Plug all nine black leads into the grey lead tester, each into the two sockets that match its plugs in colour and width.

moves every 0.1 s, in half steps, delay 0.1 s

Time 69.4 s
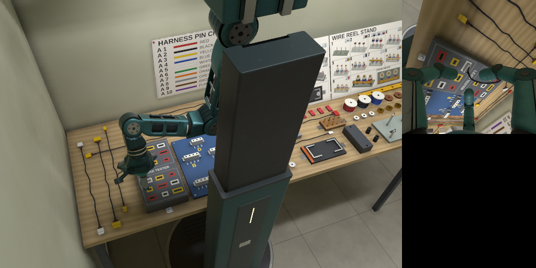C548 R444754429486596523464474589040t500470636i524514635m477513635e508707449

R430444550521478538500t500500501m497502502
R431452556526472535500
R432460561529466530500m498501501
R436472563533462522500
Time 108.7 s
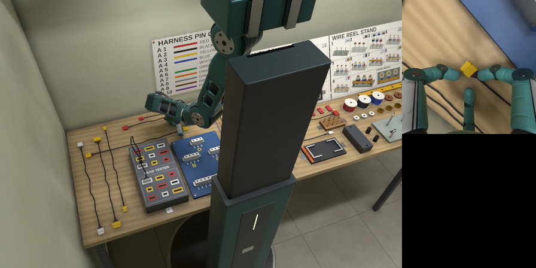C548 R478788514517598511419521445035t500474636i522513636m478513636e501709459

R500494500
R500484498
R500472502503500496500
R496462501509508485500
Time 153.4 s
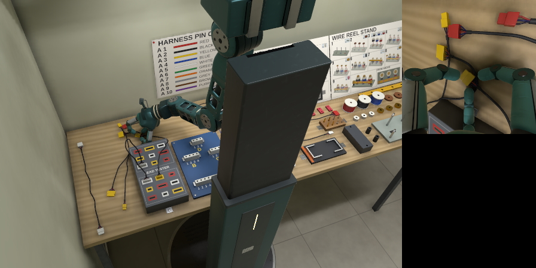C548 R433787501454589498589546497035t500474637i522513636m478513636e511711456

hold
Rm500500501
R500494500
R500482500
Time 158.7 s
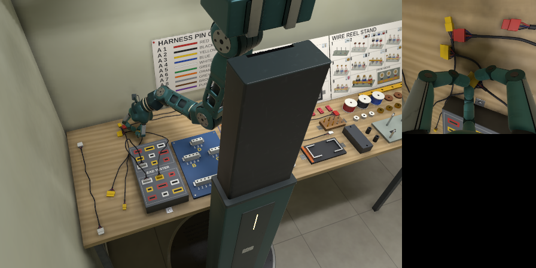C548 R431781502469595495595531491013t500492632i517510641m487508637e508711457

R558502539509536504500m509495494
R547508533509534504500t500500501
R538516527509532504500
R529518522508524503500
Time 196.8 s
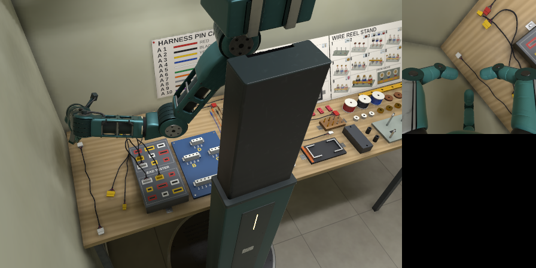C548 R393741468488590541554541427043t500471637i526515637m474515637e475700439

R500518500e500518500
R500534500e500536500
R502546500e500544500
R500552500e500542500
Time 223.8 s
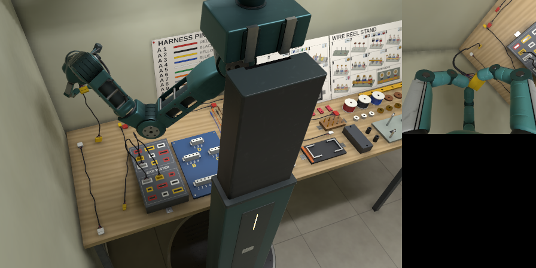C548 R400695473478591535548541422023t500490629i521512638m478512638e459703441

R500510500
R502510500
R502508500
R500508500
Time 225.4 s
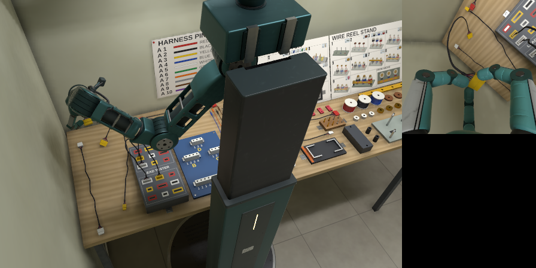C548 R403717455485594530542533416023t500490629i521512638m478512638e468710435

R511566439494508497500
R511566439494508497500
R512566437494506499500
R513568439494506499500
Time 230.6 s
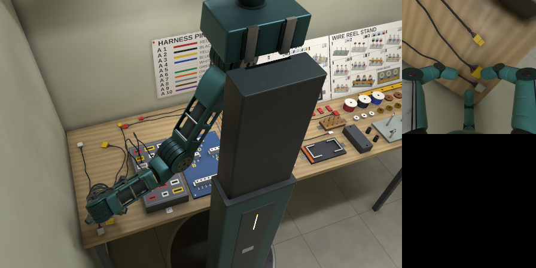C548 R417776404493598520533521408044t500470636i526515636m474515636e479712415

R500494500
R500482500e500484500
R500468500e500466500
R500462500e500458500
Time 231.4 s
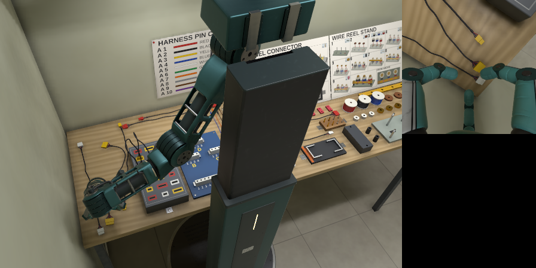C548 R417768404493598520533521408044t500470636i526515636m474515636e479703415

hold
hold
R500496500493510507500t500502500i499499500m501499500
R500492498487520516500t500506500i494496500m506497500
R499492496480530523500i491495500m509495500
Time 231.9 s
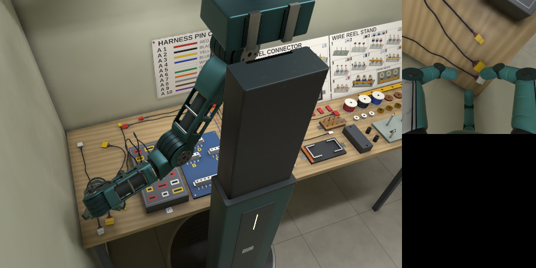C548 R416767403491598518530520407043t500471636i526515636m474515636e479704415

R497492495473538526500t500504500i496498500m504498500
R494492497469542527500t500503500i496497500m504498500
R494494497467544526500m503498500
R494494497465544524500t500503500
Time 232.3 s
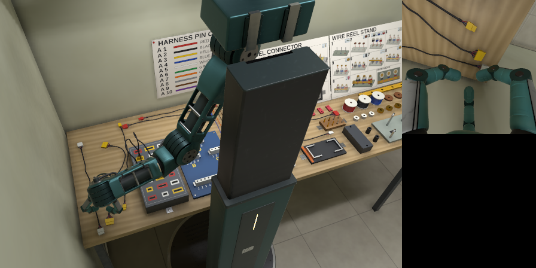C548 R415766402476597504501505400029t500477636i519511636m481511636e483708420

R492492499465542522500t500499500m501500500
R492492499464542520500t500503498i495497497m505497497
R494492499462542517500t500502500i499500500m500500501
R494490501463544514500t500503499i497498498m503498498
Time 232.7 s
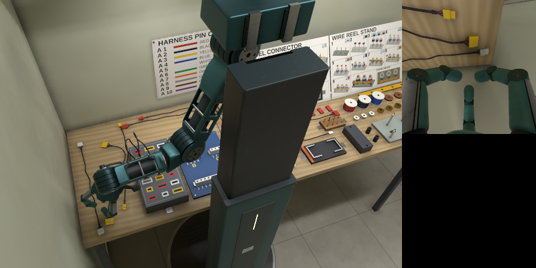C548 R413764401458590490471476407023t500478636i516509636m484509636e488712426

R492490501464546510500t500501501i502501501m498501501
R493490503464546508500i502501501
R493488503462546505500
R493488503463546501500
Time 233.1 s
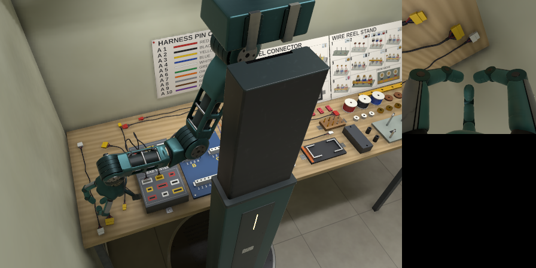C548 R412762401446582483446450432020t500481636i516509636m484509636e491714430

R495488503464546497500
R495488503465546494500
R495490505465546490500
R495492505466546486500
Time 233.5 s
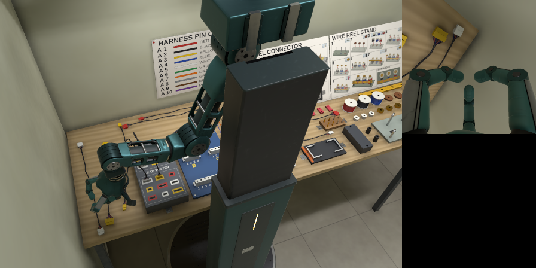C548 R410759401440578481428437471022t500481636i517510636m484509636e491715433

R495494505466546484500
R495496507467546480500
R496498511470544476500
R497502514471542472500
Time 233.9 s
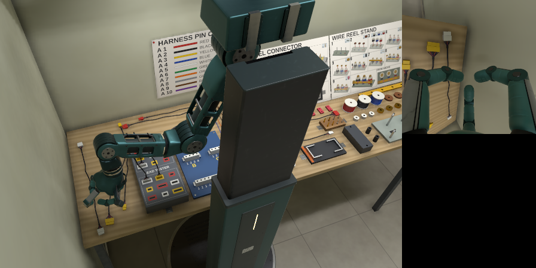C548 R409757403443581482418445514022t500481636i517510636m484510636e489714436

R499508514471542468500
R501510516474540465500
R505512519477538461500
R508516522479536460500
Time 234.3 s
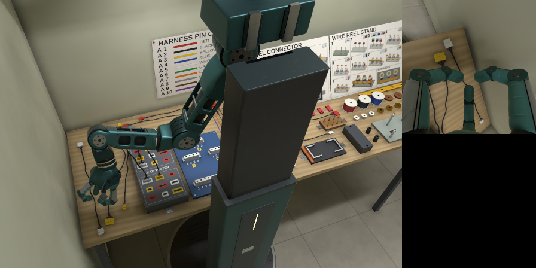C548 R410759406458588480418472550022t500481636i517510636m484510636e484712438

R512520525479536458500
R520524526482536456500
R529528530482534456500
R537532533482534456500
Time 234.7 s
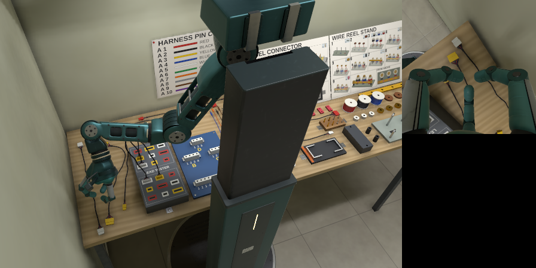C548 R413764411481595474432506573022t500481636i517510636m484510636e478710443

R544536537484534456500
R552540536484536456500
R555540534485536459500
R544530526489528470500
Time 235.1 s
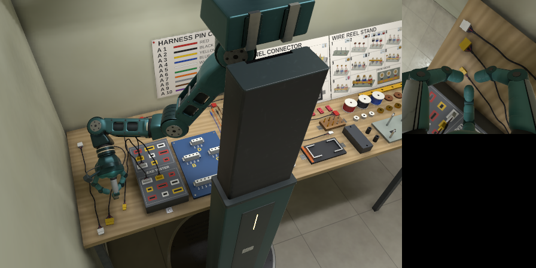C548 R423771418505593463461536585022t500481636i517510636m484510636e478710449

R528520515493518480500
R515510507
hold
hold
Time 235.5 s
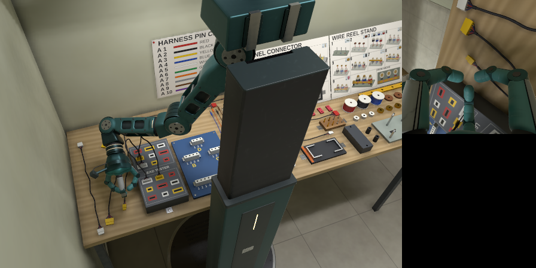C548 R430776422514589456481546587022t500481636i517510636m484510636e480711452

R500500500500500500500
R499504496
R496524477
R493546458500502500500
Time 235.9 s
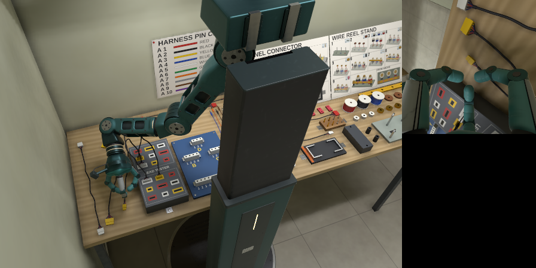C548 R430777421514589456481546587022t500481636i517510636m484510636e480711452

R495548460
R497538471
R499524486
R500514498
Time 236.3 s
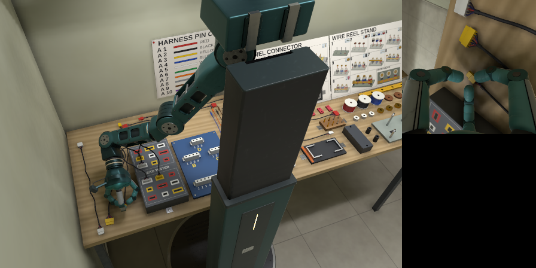C548 R429786413514589456481546587022t500481636i517510636m484510636e474707449

R500508502
R500504500
R500504500
hold
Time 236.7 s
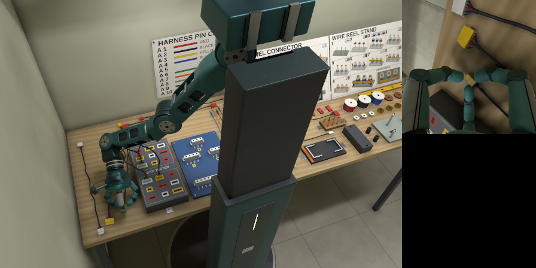C548 R429788413513589456481546587021t500481636i516509635m484510636e472706449

hold
Ri502501502
Rt500503500i500500501m502499500
Rt500505500i497498501m504498500
Rt500505500
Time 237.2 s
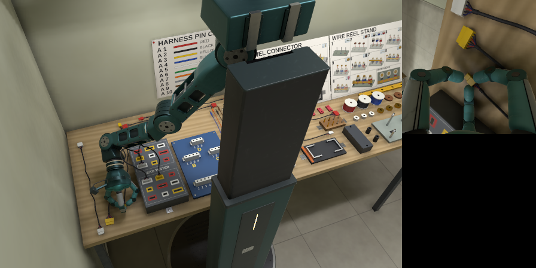C548 R429788413513589456481545587019t500483636i515509635m484509636e472706449

Rt500504500i499500501m502499500
Rt500499500m501499499
Rt500502498i495497497m506497496
Rt500507494i489493491m512493491
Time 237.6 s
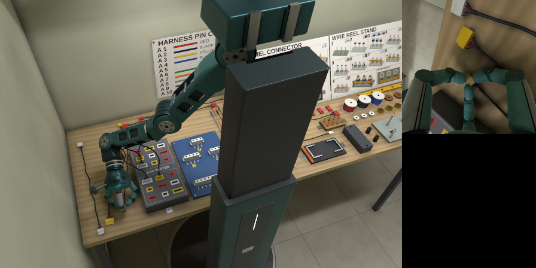C548 R429788413513589456481545587015t500486636i514508636m485508637e472706449

Rt500512491i483490485m518490485
Ri481489484m519489484
Rt500504497
Rt500501501
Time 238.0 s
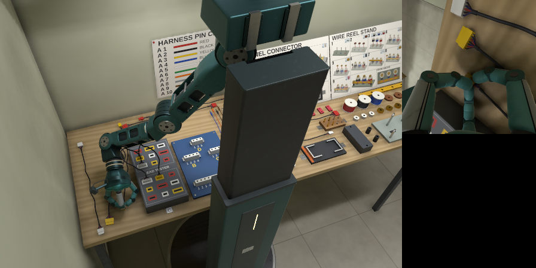C548 R429788413512589456481545587007t500497627i514508636m486508636e472706449

hold
Rt500500501
Ri482489485
Rt500499500m518489485
Ri483490486
Rm518490486
hold
Ri482490485m519489485
Rt500501500i482489485
Rm519489484
hold
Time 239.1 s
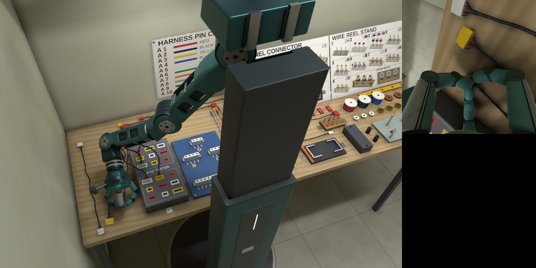C548 R429788413512589456481545587007t500497629i514508636m486508636e472706449

Rm519489485
Rt500499500i482490485m518490485
Ri483490486
Rt500499501m517490486
hold
Rt500501500m518489485
Rt500500499
hold
Rt500499500m518490486
Rm518490485
Rt500501500i482489485m519489484
hold
Ri481489484
Ri482489485
Rm519489485
Rt500499500m518489485
Ri483490486
Rt500499501m518490486
Rm518490485
Rt500501499i482489484m519489484
Rt500501499i482489485
hold
hold
hold
hold
Rm518489485
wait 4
R504498499
R504490499
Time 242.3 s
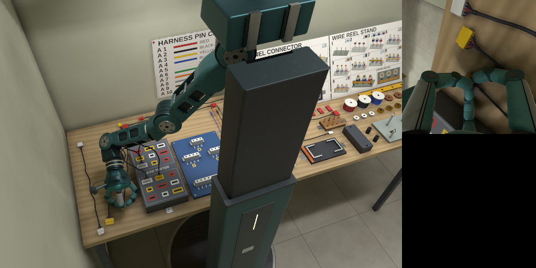C548 R429787413512589456481545587007t500497629i514508636m486508636e472706449

R502478498i482490485
R502466500502500498500t500499500
R501460504510498500500t500499501i482490486
R501458508520498502500
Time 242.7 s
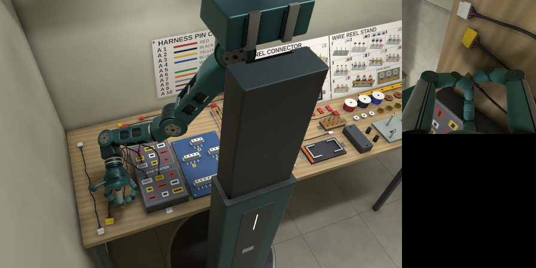C548 R429782413514590458481544588008t500497629i514508636m486508636e476709449

R502452509525506498500t500501500i482490485
R507448507527514495500
R508454503527520485500
R505464497529520477500t500499500i482490485
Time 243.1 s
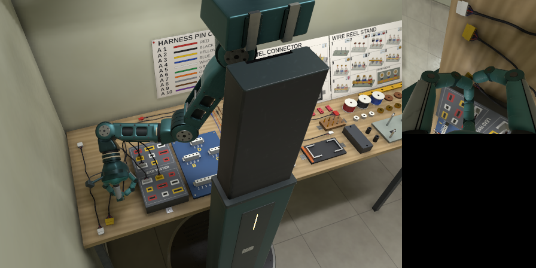C548 R430772415514596475488527596007t500497629i514508637m486508636e485713446

R501472482539508485500t500499501i483490486m517490486
R503480470549492499500t500499501
R512484478548484515500
R521484494542480526500
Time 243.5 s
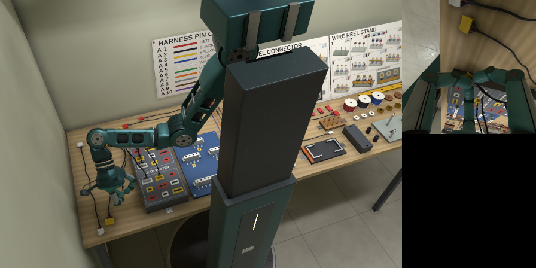C548 R431766412520598505491497600008t500496630i514508637m486508636e483712440

R530480505535470529500
R537478511530462526500
R562486515531468520500m516491487
R589496516534480516500
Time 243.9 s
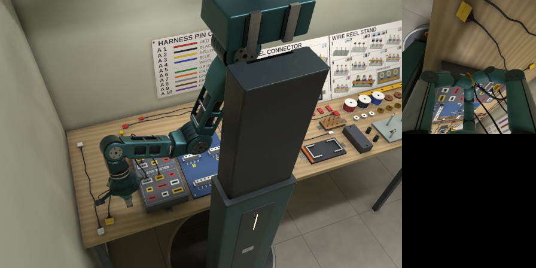C548 R438762414495595532473468591008t500496630i514508637m486508636e493716436

R589500516525486509500
R569500521512490502500
R530510534504494499500
R496522546
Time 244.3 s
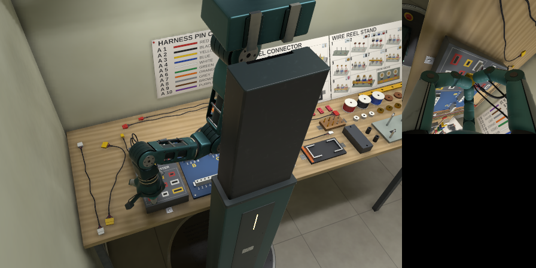C548 R454762419485588545467453582008t500496630i514508637m486508636e510720440

R484534542
R489542528
R493542517
R498538510
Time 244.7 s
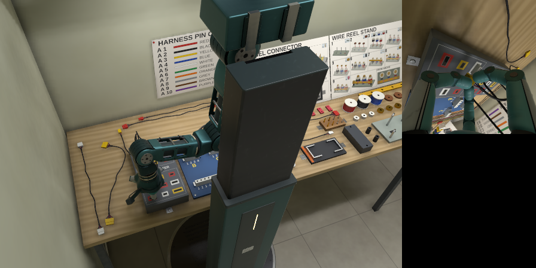C548 R452770427486588545466453582008t500496630i514508637m486508636e513720443

R499524504
hold
hold
hold
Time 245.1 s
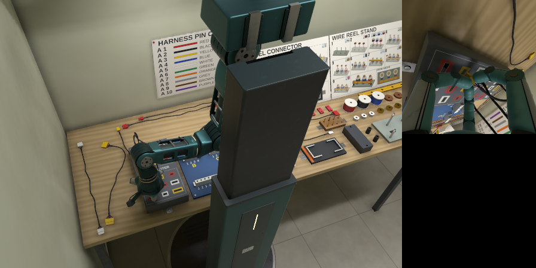C548 R451774428486588545466453582008t500496630i514508637m486508636e513720443

R502500500
R502506498
R502512498
R502512498500502500500
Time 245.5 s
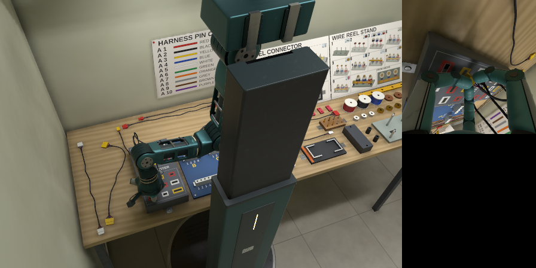C548 R451774428486588545466453582008t500496630i514508637m486508636e514720443

R501510496498502500500
R501504494491500496500
R501500496485500493500
R503498496479502492500
